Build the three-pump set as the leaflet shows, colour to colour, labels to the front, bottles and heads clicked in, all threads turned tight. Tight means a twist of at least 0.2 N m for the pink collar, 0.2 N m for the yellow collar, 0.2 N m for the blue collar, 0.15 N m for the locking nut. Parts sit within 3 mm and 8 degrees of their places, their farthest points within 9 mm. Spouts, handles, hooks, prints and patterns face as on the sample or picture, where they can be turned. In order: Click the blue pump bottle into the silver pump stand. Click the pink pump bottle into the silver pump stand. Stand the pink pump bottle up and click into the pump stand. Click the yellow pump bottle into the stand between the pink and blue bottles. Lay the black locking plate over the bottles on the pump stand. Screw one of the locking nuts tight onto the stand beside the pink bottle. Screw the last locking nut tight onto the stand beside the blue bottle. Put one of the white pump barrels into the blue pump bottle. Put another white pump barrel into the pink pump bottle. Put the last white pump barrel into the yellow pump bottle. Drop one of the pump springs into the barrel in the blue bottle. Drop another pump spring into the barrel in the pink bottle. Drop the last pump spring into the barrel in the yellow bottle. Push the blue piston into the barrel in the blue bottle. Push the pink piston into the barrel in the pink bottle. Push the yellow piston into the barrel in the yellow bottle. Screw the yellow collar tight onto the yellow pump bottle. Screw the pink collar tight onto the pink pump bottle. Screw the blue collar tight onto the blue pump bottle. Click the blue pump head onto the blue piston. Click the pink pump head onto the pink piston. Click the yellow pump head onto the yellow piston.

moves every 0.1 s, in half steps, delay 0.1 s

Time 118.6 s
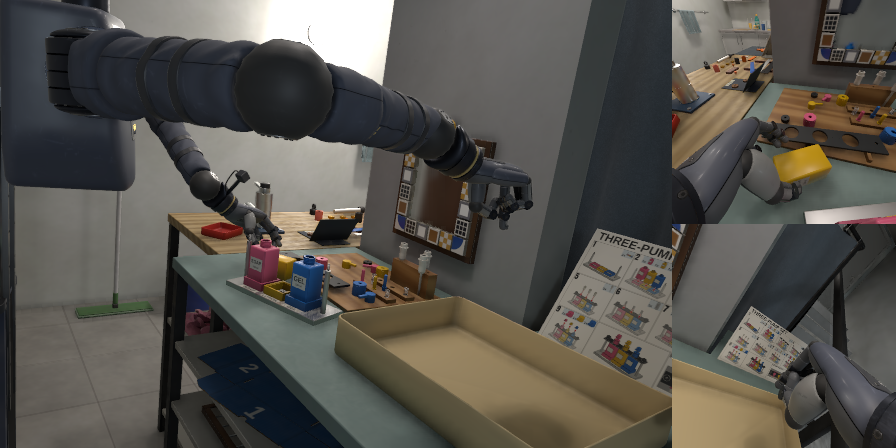C513 R575539467539590517584457533000t521544580i518547624m506544575r490540566l478539560e489498385 L468595589554581475455503411061t514491624i524415626m506415625r490460566l478461560e379514619

L498538501e503528494
L498534501
L500524500
L500512500
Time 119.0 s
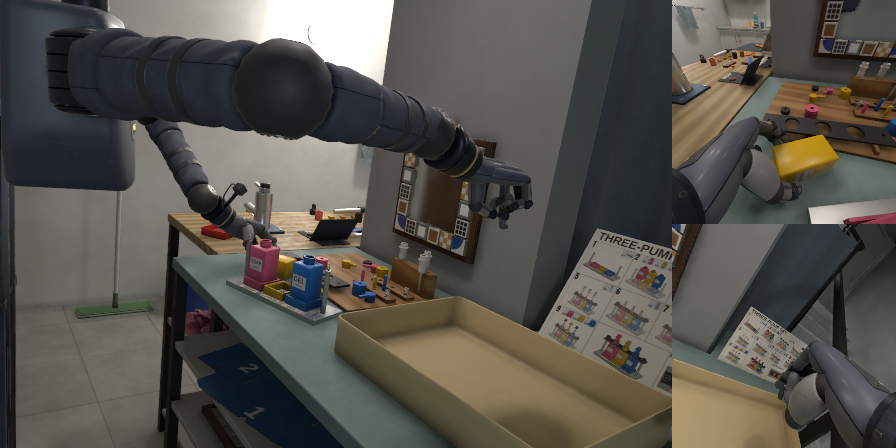C513 R575538467540590517584457533000t521544580i518547624m506544575r490540566l478539560e489498385 L468604589555579474454503411061t514491624i524415626m506415625r490460566l478461560e380519618

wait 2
L499500498
Lt501495500i500503500m500504500
Lt501487500i500511500m500512500
Li500511500m500512500
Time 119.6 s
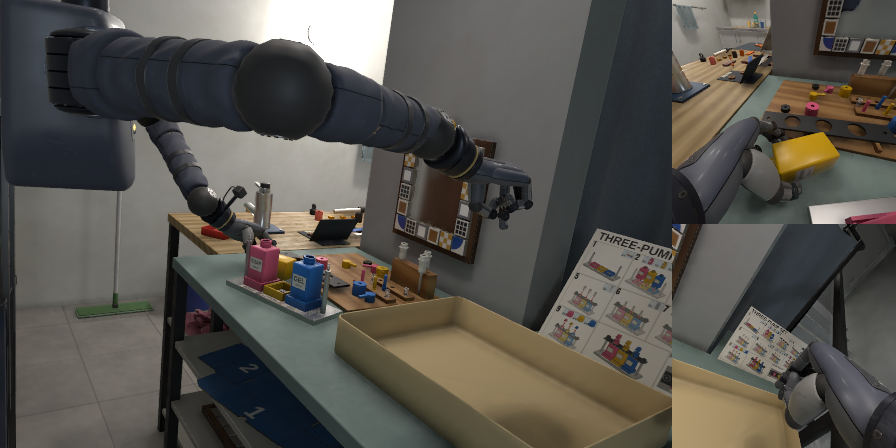C513 R575538467540590517584457533000t521544580i518547624m506544575r490540566l478539560e489498385 L468605589555579474454503411060t515490624i524415626m506416626r490460566l478461560e380520618

Lt500498500i500501500m500501500
Lt500488498i499503499m500504498r500500498l501499498
Lt501476495i499509498m500510497r500500497
Lt502469492i499515497m500515495r500500497l501500497
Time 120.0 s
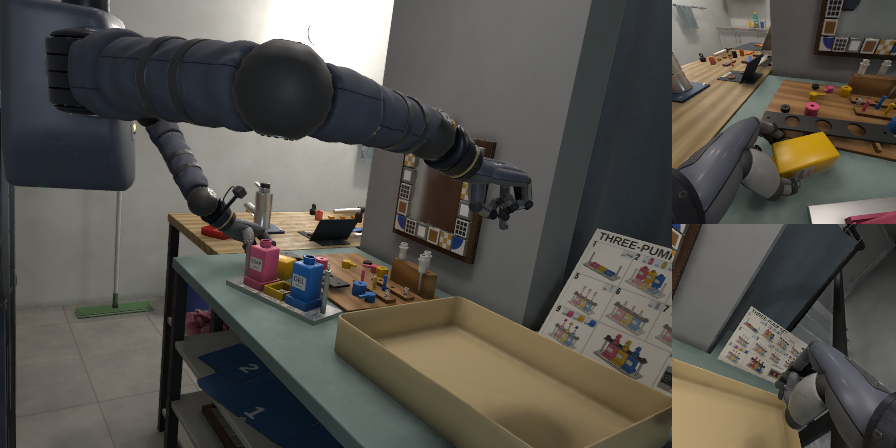C513 R575539467540590517584457533000t521544580i518547624m506544575r490540566l478539560e489498385 L468605589555579474454503411046t515483624i524422626m506422626r490460565l479461559e380520618

Lt503471492r500500497l501500497
Lt503469491i498517497m499517495r500500497
Li498516497r500500497l500500498
L500498500r500500497l500500498
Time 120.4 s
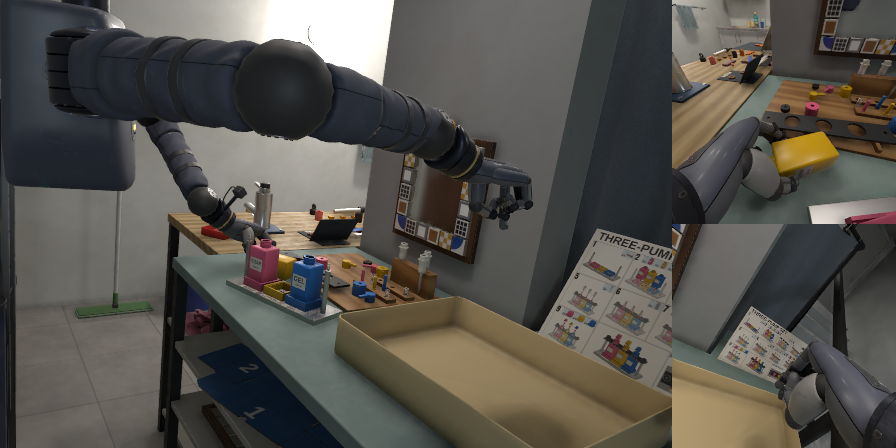C513 R575539467539590517584457533000t521544580i518547624m506544575r490540566l478539560e489498385 L468605589555579474454503411043t515481624i524423625m507423625r490460561l479461556e380520618

L500490500
L500478500r500499498l500499498
L500464500
L500454500503502501500
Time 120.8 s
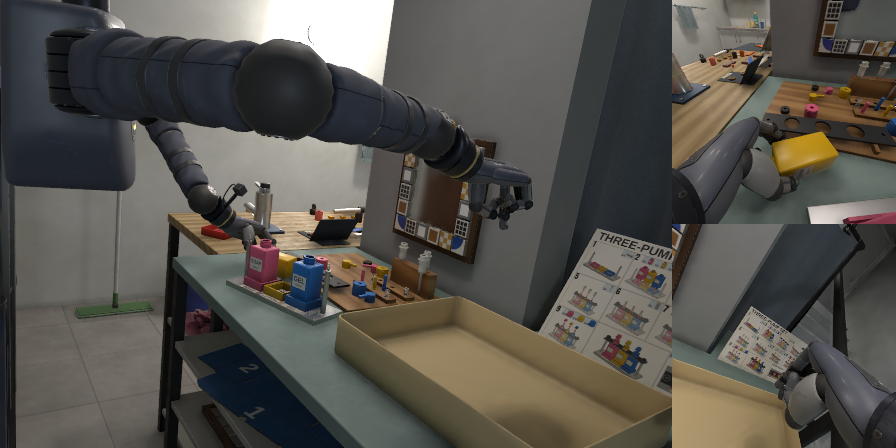C513 R575539467539590517584457533000t521544580i518547624m506544575r490540566l478539560e489498385 L468602589555579474454503411043t515481624i523423625m506423625r490460559l479460553e379519618

L500458500513508504500t503470491r499499498l500499499
L501468502523516510500
L502476499527520513500
L502482499529520512500t503471492m500516496r500498499l500499499
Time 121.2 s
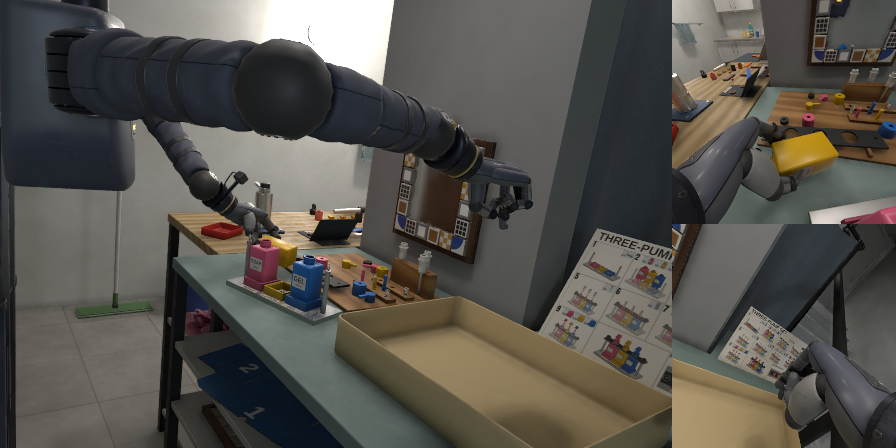C513 R575538467540590517584457533000t521544580i518547624m506544575r490540566l478539560e489498385 L468594589550584478449509415043t515481624i523423625m506423625r490459557l478459552e377515619

L500486500529520512500e513486502
L500486500529520512500
L500484500529520512500
L498486501530518514500i499515498m499515496
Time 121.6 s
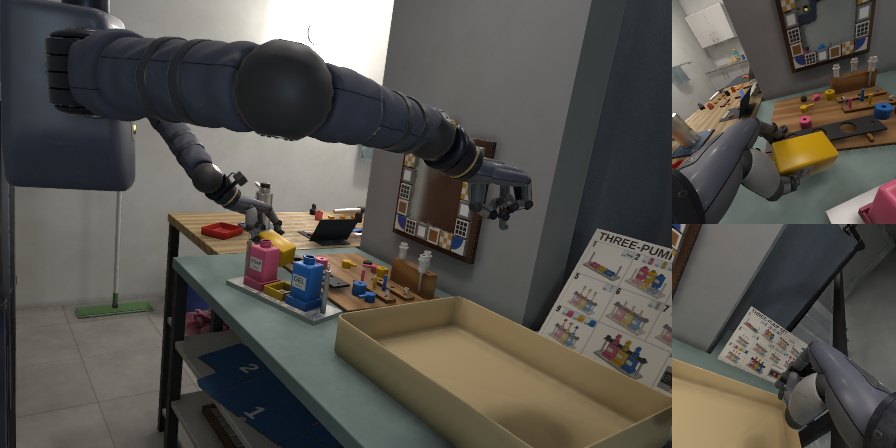C513 R575539467539590517584457533000t521544580i518547624m506544575r490540566l478539560e489498385 L468591590540591491435521427043t515481624i523423625m506423625r490457556l478458551e379512620

L499486503530518514500t502472493
L496488502527520513500i499514498
L496488502527520513500t502473493
L496488505529520512500m500514496
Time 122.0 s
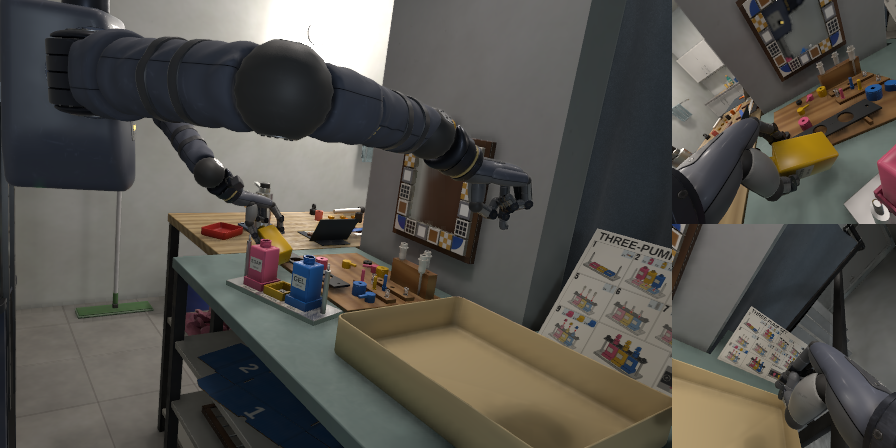C513 R575539467540590517584457533000t521544580i518547624m506544575r490540566l478539560e489498385 L467588590530595506423528443044t515482624i523423626m506423625r490457556l478458551e380511620

L496490505529520512500
L494492505529518512500e510488502
L496492505529518512500
L496492505528520515500
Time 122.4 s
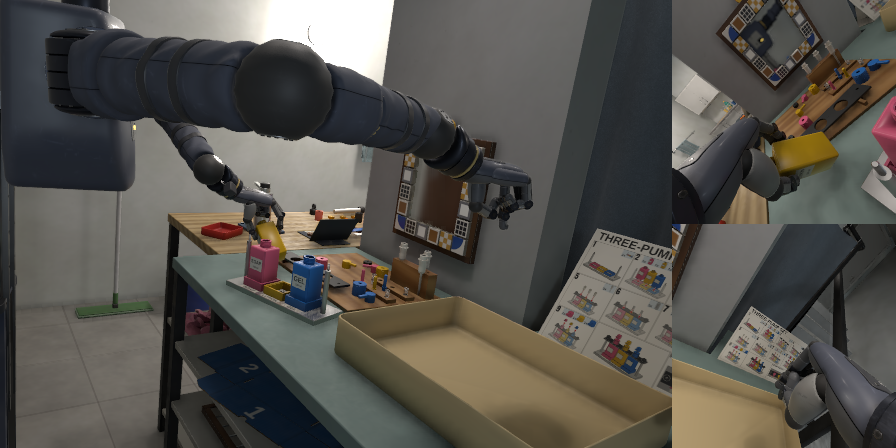C513 R575538467540590517584457533000t521544580i518547624m506544575r490540566l478539560e489498385 L466586592523594523413531461044t515482624i524423626m506423625r490457556l478458551e381509620

L494494505528520515500t501474493
L492494506529520512500
L492496506529520512500e493508499
L492498506529520512500
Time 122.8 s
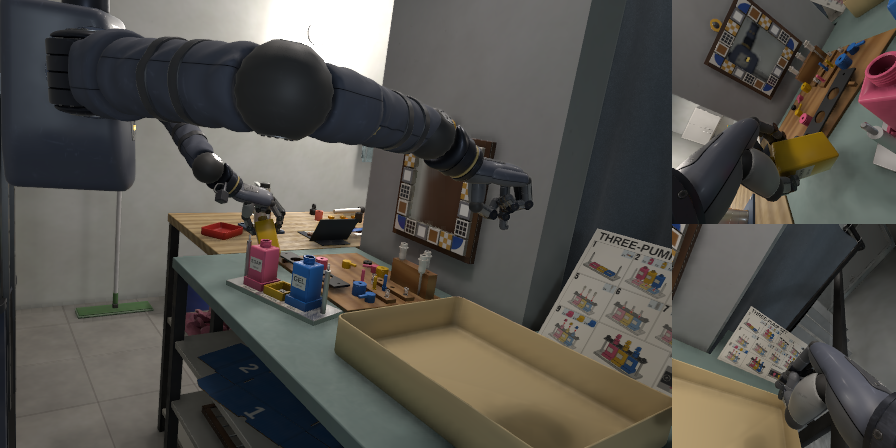C513 R575539467539590517584457533000t521544580i518547624m506544575r490540566l478539560e489498385 L465584594519590540406528481044t515482624i524423626m506423625r490457556l478458551e382508620

L490498507529518512500
L491498509527518513500
L493500508527520513500e495504498
L493500508529520512500e493506499
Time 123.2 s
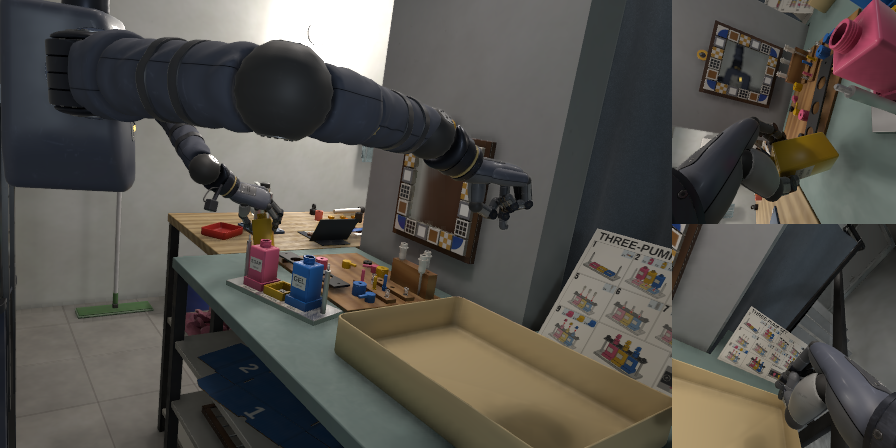C513 R575538467540590517584457533000t521544580i518547624m506544575r490540566l478539560e489498385 L463584596518581556402521501044t515482624i524423626m506423625r490457556l478458551e381508620

L490504507530520514500e497506499
L489506508530520514500
L490512507527518513500
L493518508526518511500e497512499
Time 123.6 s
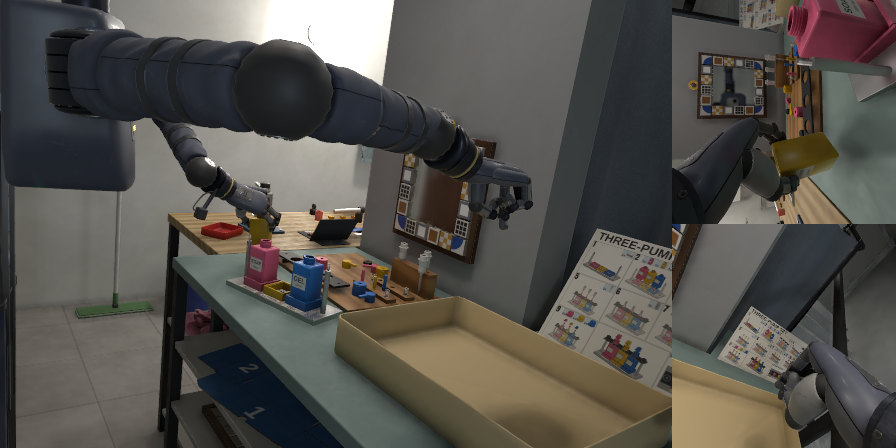C513 R575539467539590517584457533000t521544580i518547624m506544575r490540566l478539560e489498385 L461584599520569570402509519044t515482624i524423626m506423625r490457556l478458551e380510620

L494524505517512507500e499516498
L496526502506504503500e507518496
L500518500e508510498
hold
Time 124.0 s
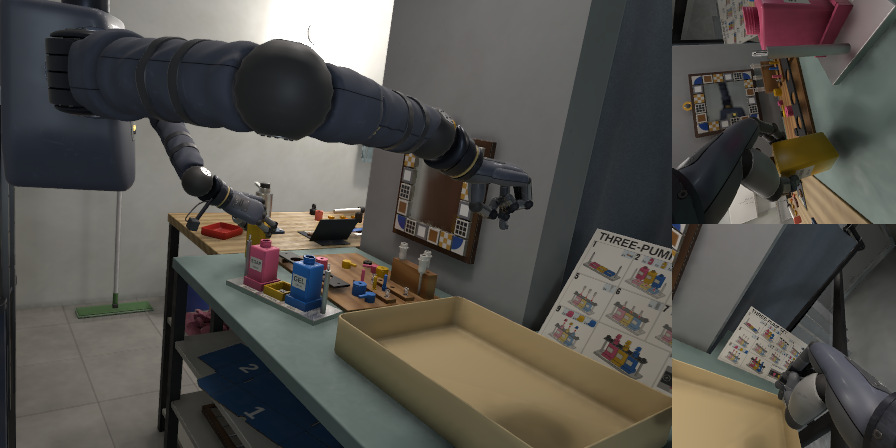C513 R575539467540590517584457533000t521544580i518547624m506544575r490540566l478539560e489498385 L460589600522560577404500528044t515482624i524423626m506423625r490457556l478458551e381513620

hold
L499500498
hold
hold
L499506503497500499500
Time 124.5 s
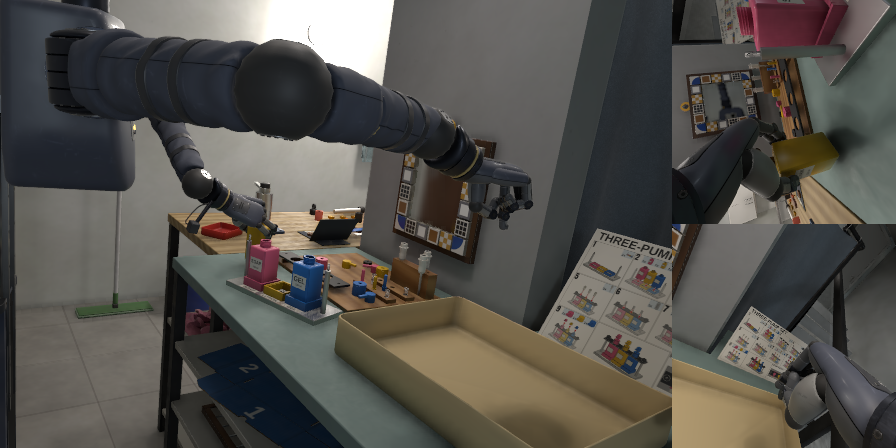C513 R575538467540590517584457533000t521544580i518547624m506544575r490540566l478539560e489498385 L460590600522560576404500528044t515482624i524423626m506423625r490457556l478458551e381513620

L499512503496500500500
L497514504496500500500
L499514503
hold
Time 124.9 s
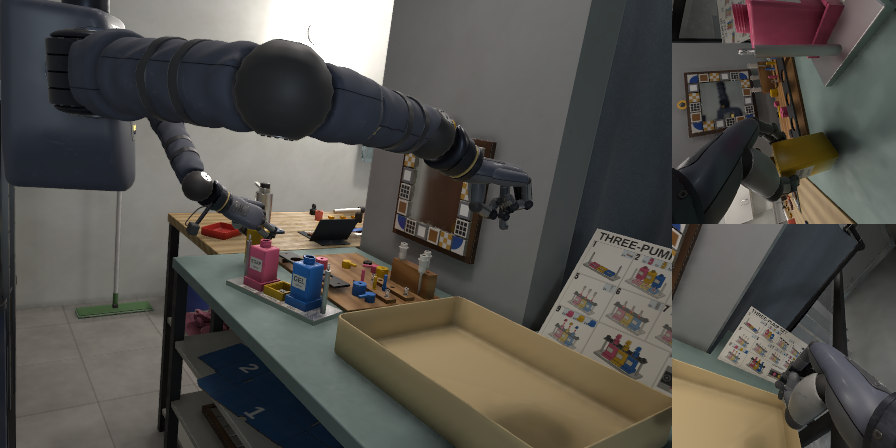C513 R575539467539590517584457533000t521544580i518547624m506544575r490540566l478539560e489498385 L460592601523562575404501528044t515482624i524423626m506423625r490457556l478458551e381513619

hold
hold
Lt501486498i500507499m500507499
Lt499500500i500501500m500501500
Lt500501500i500498500m500499500
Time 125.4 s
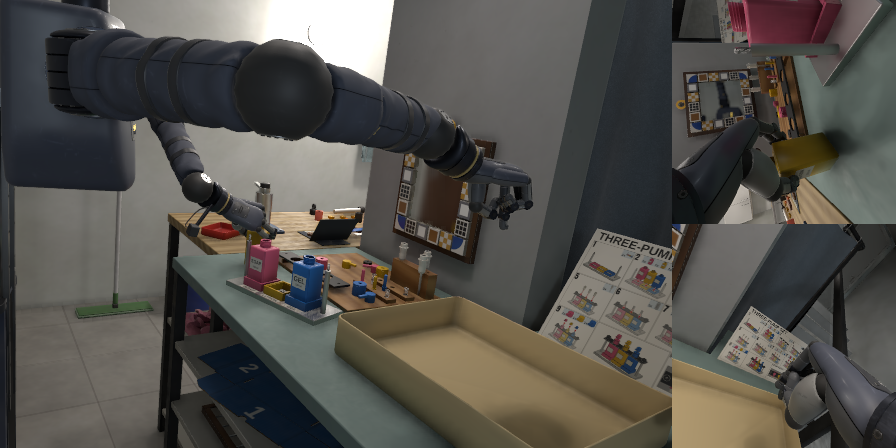C513 R575539467540590517584457533000t521544580i518547624m506544575r490540566l478539560e489498385 L460593601523562575404501528045t515483624i524423626m506423625r490457556l478458551e381514619

Lt500502500i500497500m500497500
Lt500502500i500496500m500496500
Lt500508500i500493500m500492500r500501502l500501501
Li500495500m500494500r500503503l501502505
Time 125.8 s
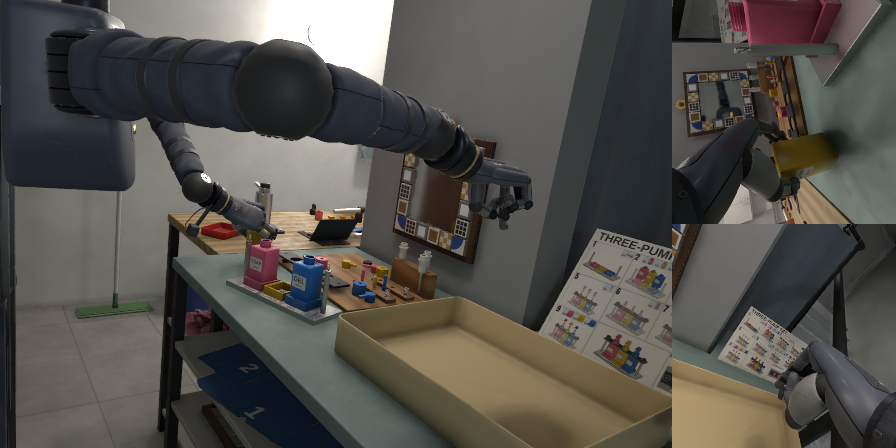C513 R575539467540590517584457533000t521544580i518547624m506544575r490540566l478539560e489498385 L460593601523562575404501528052t514486624i524419626m506419625r490457556l478458551e381514619

Lm500497500r500502506l500501503
Lr500501504l501501505
Lt501500500l501501504
Lr500500502
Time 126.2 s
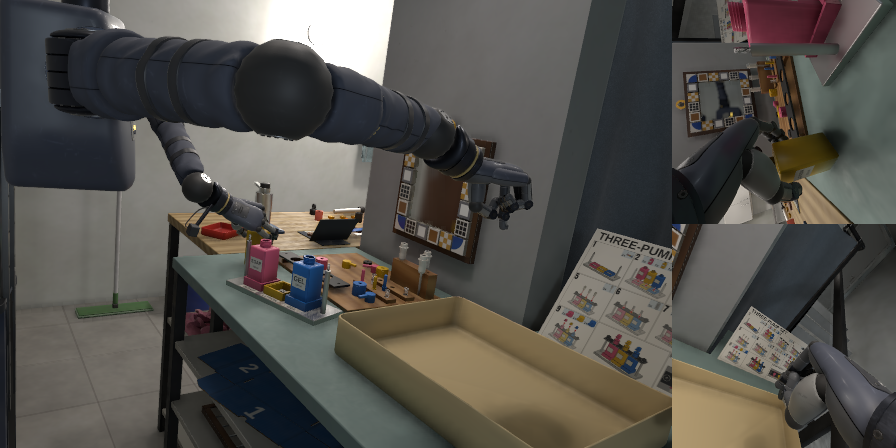C513 R575539467540590517584457533000t521544580i518547624m506544575r490540566l478539560e489498385 L460593601523562575404501528062t514492624i524415626m506414625r490460561l478460556e381514619

Lr500500502l500501502
Lr500500502
Lr500500502l500500501
L499494498r500500502
L498484496r500500502
L498470492
